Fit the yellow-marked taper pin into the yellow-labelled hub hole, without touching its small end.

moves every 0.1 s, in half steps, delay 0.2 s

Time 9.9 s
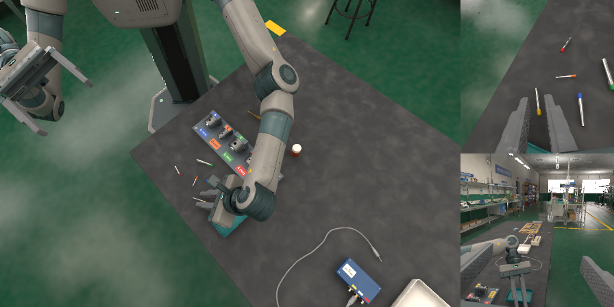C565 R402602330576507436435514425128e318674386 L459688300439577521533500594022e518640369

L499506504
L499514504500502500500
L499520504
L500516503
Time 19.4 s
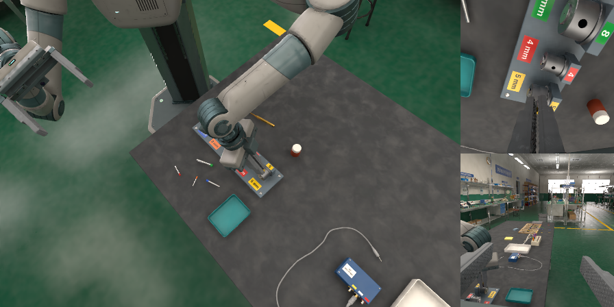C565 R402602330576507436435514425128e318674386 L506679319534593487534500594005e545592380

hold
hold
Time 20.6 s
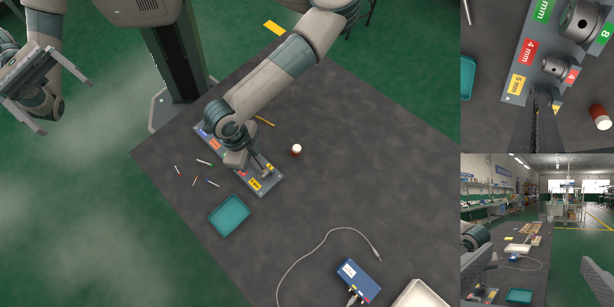C565 R402602330576507436435514425128e318674386 L506680319533594488534500594005e546593381

L500522503
L500522503
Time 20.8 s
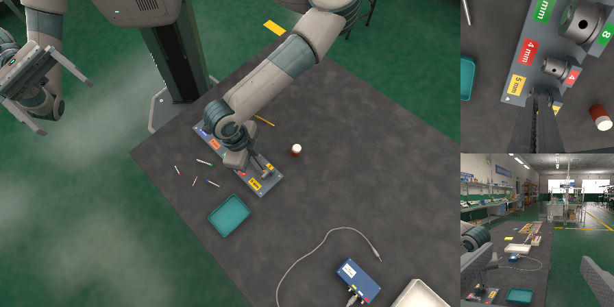C565 R402602330576507436435514425128e318674386 L506680319533593487534501594005e545593380

hold
L500520503
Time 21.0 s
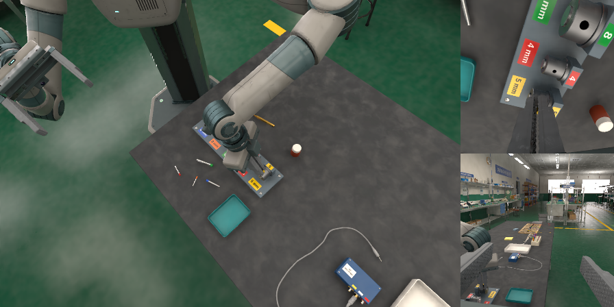C565 R402602330576507436435514425128e318674386 L506681319534593487534501594005e545593380

hold
hold
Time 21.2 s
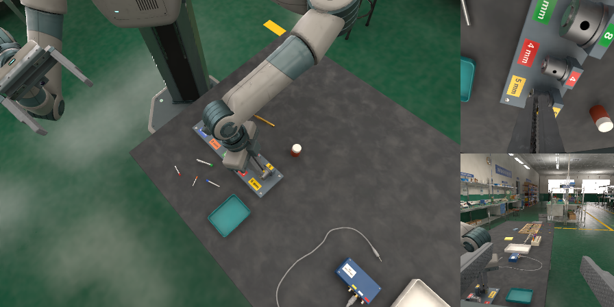C565 R402602330576507436435514425128e318674386 L506681319534593487534501594005e545593380

hold
L500512503
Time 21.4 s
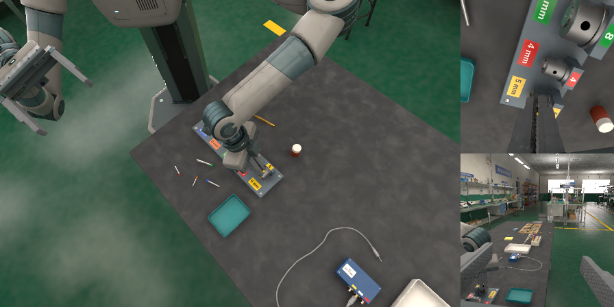C565 R402602330576507436435514425128e318674387 L506682319534593487534500594005e545593380

L500506503
L500502503
L500498503
L500494503
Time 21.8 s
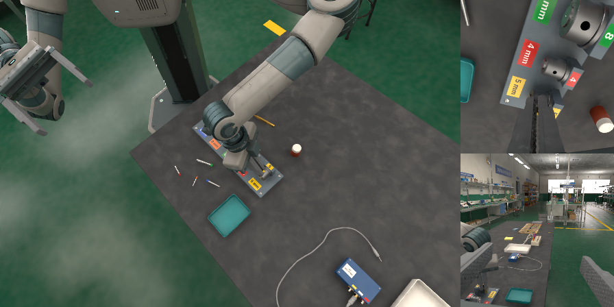C565 R402602330576507436435514425128e318674386 L506682319533593488534500594005e545593380

L500492503
hold
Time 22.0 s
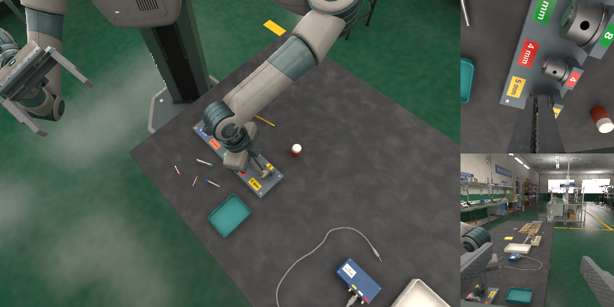C565 R402603330576507436435514425128e318674386 L506682319533594488534500594005e545593380

hold
L499494501
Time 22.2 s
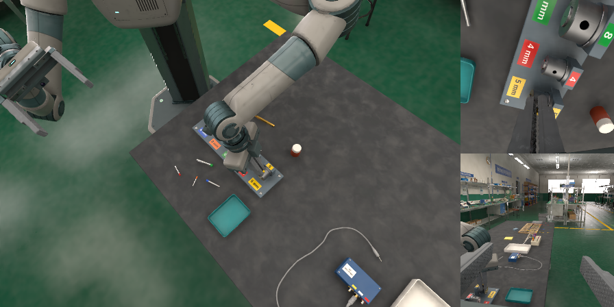C565 R403602330576507436435514425128e318674386 L506681319532594488534500594005e546593381

L499498501500500497510
L499498501500500497508
hold
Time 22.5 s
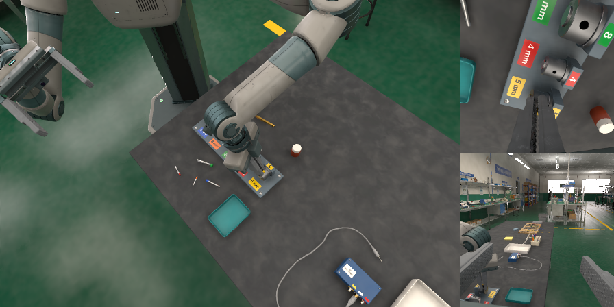C565 R403602330576507436435514425128e318674386 L506681319532594488534500594005e546593381

L499500501500500500500
L500496503
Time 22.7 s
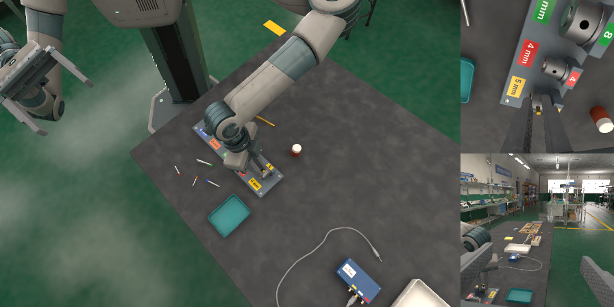C565 R403602330576507436435514425128e318674386 L506681319533594488534500594013e545593380

L500480503
L497456503e499478501
